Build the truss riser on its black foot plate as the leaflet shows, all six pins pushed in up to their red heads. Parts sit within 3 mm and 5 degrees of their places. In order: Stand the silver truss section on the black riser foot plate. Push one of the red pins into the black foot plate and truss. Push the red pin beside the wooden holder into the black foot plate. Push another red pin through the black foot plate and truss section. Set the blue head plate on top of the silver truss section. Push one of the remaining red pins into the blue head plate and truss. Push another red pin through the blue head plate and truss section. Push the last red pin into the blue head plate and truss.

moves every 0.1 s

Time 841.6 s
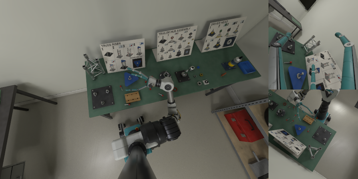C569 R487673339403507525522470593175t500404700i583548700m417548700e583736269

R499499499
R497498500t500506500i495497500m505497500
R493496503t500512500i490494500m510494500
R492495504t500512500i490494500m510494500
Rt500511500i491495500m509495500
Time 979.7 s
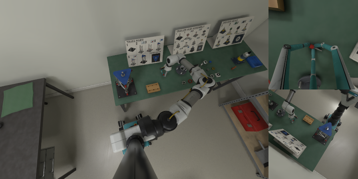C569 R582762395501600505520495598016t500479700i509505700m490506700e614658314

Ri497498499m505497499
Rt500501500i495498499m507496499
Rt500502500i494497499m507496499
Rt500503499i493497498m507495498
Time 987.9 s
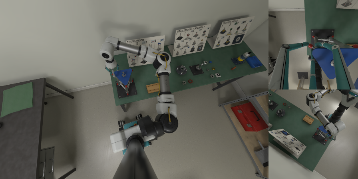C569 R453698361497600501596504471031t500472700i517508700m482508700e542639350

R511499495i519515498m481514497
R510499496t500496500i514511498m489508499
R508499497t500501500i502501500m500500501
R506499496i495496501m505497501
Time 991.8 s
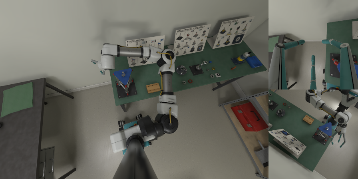C569 R426678369455577546581556485074t500457700i538522699m462522699e546631349

hold
hold
hold
hold
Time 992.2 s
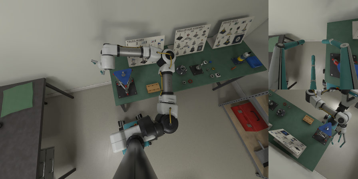C569 R426678369455577546581556485074t500457700i538522699m462522699e546631349

done
